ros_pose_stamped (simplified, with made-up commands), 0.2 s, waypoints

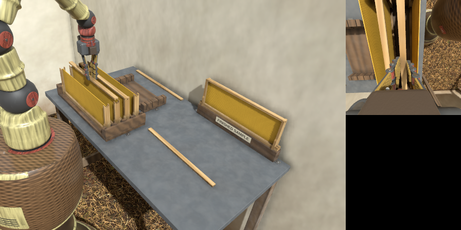R 474 -56 210, 0 0 -100, -80 60 0, 18. Base. Camera -699 -638 895, 81 11 -58, 19 -98 8
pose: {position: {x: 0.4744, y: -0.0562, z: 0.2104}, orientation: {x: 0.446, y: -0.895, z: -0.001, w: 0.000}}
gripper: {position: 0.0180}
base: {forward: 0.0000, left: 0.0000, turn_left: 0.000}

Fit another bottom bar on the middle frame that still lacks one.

pose: {position: {x: 0.4756, y: -0.0574, z: 0.2099}, orientation: {x: 0.446, y: -0.895, z: -0.002, w: 0.000}}
gripper: {position: 0.0081}
base: {forward: 0.0001, left: 0.0001, turn_left: 0.000}
